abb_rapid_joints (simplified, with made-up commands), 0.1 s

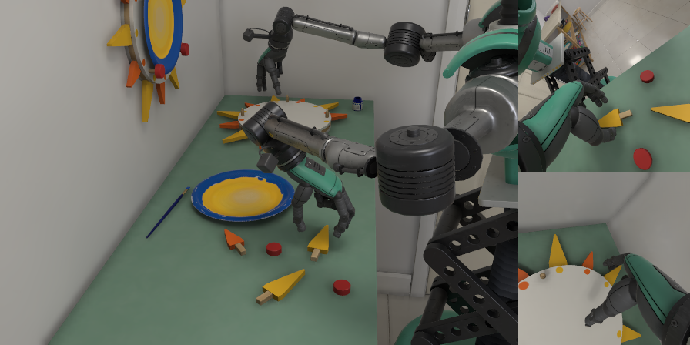R joints 84 18 -47 45 31 -87 52, 720 -250 82, -16 11 -98, 78 -60 -19, 96, tips 15 -12 123, 24 106 124, 6 106 125, -10 40 66, -22 39 60. L joints 85 82 -83 114 113 -106 -127, 321 339 50, 1 0 -100, 95 31 1, 51, tips 15 -14 124, 23 -79 125, 6 -80 126, -10 -40 66, -22 -39 60. Torso joints 192. Base. Camera 18 1131 603, 42 -78 -46, -89 -46 -3
T_ROB_R: MoveAbsJ [84.0,17.9,-47.5,44.8,30.6,-86.9,52.4], v10, fine, tool0;
T_ROB_R: g_MoveTo 96.0;
T_ROB_R: Set_thumb [15.5,-12.1,123.1];
T_ROB_R: Set_index [24.3,105.8,124.2];
T_ROB_R: Set_middle [6.2,106.2,125.1];
T_ROB_R: Set_ring [-9.7,40.3,65.9];
T_ROB_R: Set_little [-21.5,38.7,59.6];
T_ROB_L: MoveAbsJ [85.1,82.1,-82.9,114.3,112.8,-105.8,-127.0], v10, fine, tool0;
T_ROB_L: g_MoveTo 50.8;
T_ROB_L: Set_thumb [14.9,-13.8,123.9];
T_ROB_L: Set_index [23.2,-79.4,125.2];
T_ROB_L: Set_middle [6.3,-79.8,125.5];
T_ROB_L: Set_ring [-10.2,-40.2,65.9];
T_ROB_L: Set_little [-21.8,-38.6,59.6];
Set_torso [191.7];
Set_base [0.0,0.0,0.0];

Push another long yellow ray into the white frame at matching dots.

T_ROB_R: MoveAbsJ [83.9,18.1,-47.4,45.0,30.6,-86.9,52.4], v10, fine, tool0;
T_ROB_R: Set_thumb [15.5,-12.2,123.5];
T_ROB_R: Set_index [24.2,105.6,124.8];
T_ROB_R: Set_middle [6.2,106.4,125.1];
T_ROB_R: Set_ring [-9.8,40.3,66.0];
T_ROB_R: Set_little [-21.1,38.8,59.0];
T_ROB_L: MoveAbsJ [82.7,81.1,-84.2,113.3,110.5,-102.9,-128.5], v150, fine, tool0;
T_ROB_L: g_MoveTo 51.0;
T_ROB_L: Set_thumb [14.9,-13.7,123.9];
T_ROB_L: Set_index [23.2,-79.6,125.2];
T_ROB_L: Set_middle [6.1,-79.9,125.1];
T_ROB_L: Set_ring [-10.2,-40.2,65.7];
T_ROB_L: Set_little [-21.5,-38.6,59.6];
Set_base [-0.1,0.1,0.0];
